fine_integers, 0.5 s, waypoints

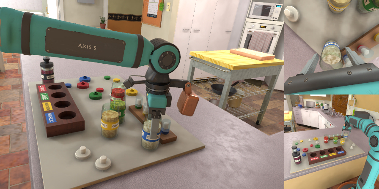R 637 -83 85, 0 0 -100, 38 93 0, 84. Camera 345 -563 432, 42 82 -40, 90 -42 9
63673,-8347,8541,6032,30789,50,8400

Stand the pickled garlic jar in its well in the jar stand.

63757,-8367,8488,6054,30789,52,4237
